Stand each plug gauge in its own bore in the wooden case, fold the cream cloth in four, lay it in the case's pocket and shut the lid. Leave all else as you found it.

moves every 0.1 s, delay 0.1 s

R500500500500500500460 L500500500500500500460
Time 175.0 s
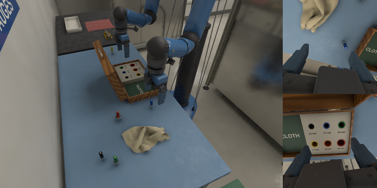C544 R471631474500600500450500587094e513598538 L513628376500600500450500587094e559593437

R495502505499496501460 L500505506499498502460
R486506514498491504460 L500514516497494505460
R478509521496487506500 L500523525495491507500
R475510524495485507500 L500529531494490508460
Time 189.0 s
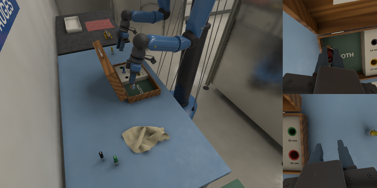C544 R457648520472595483448500585036e541602571 L485642420477597498497501600013e566601460

R471502542502517497500 L486491552501505502500
R470501543501517498500 L486491551501505502500
R474504538501514498500 L486492551500505502500
R481509529501511498500 L486492552500505502500
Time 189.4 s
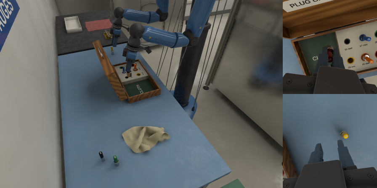C544 R444649538473596491471501596036e537603566 L479638443475597500504501600013e567602465

R488509518501507499500 L487494552501506502500
R495504507501503500500 L490496552501506502500
L495500552501505501500
L502504551501505501500
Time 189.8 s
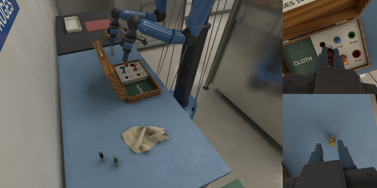C544 R439652544474596494479500598036e533603564 L473636466473596502513501599013e566602469

L509511550501505500500
L516518546500505499500
L519522537500504499500
L517523526501503499500
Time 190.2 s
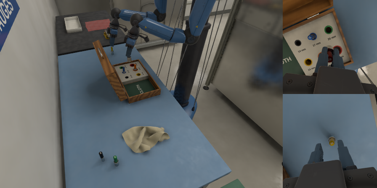C544 R439652544474596494479500598036e533603564 L478642487474596504520501598013e570602472

R500500500 L511518515
L505508505500501500500
R500500500 L501502501
hold
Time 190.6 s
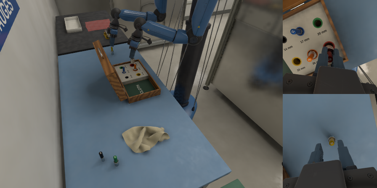C544 R439652544474596495479500598036e533603564 L482648492474596505522501598013e574603472

L500499500
R499507501 L500505500
R498520503500501499500 L499515500
R497526503 L499520500501499499500
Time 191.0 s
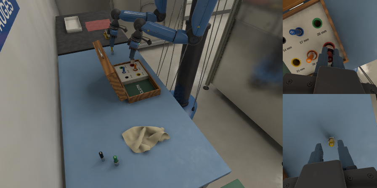C544 R439654545474596495479500598036e532603564 L482651493474596505522501598013e574603472

R497523501 L499517500
R498515500 L500515500500500500500
R499506500 L501514500
R501501500 L501510500
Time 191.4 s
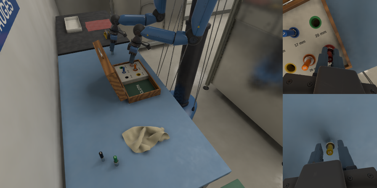C544 R438663545475597495480500598036e531603564 L481659493475597506521500598013e574603472

L501504500
hold
hold
R500500500500500500464 L500500500500500500523
hold
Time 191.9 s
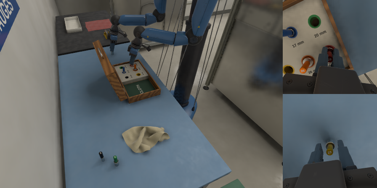C544 R438663545475597495480500598036e531603564 L481661493475597506521500598013e574603472

hold
hold
hold
hold
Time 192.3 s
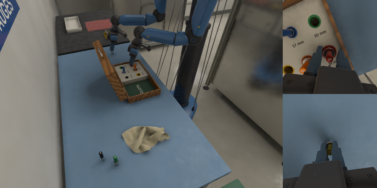C544 R438663545475597495480500598013e531603564 L481661493475597506521500598036e574603472

R500497500 L500497500
R501485497500499500500 L500485500
R504473491500496501500 L501472498500499500500
R512473477500491501500 L505467486500496500500
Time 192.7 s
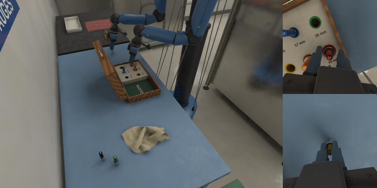C544 R438659544475597494478500598013e531603564 L481656493474597506521500598036e574603472

R520479464500486500500 L510470471500491501500
R523484456500484500500 L513479460499488502500
R524489454499483500500 L515488453499486502500
R525491455499482500500 L516493451500485501500
